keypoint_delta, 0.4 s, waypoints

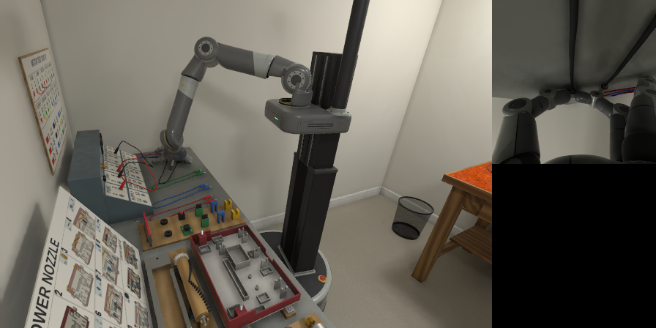R -329 599 1261, -11 72 68, -99 -16 1, 5, tips 0 -18 157, 30 116 165, 0 11 160, -30 118 162. Base. Camera 609, 3 43 90, 100 -6 0

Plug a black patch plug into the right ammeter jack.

R500477500495500500505501500t500502499i500498501m500497499r500489508 B500500500
